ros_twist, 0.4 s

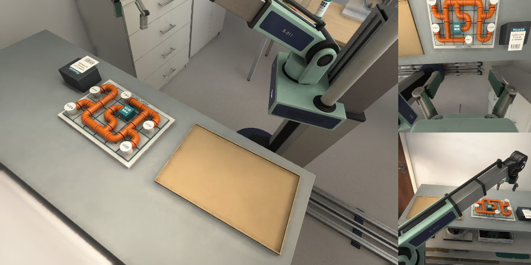R 710 241 342, 5 17 -98, 95 -30 0, 96. Base. Camera 361 837 711, 6 -56 -83, -96 -25 10

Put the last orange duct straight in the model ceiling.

finished: true
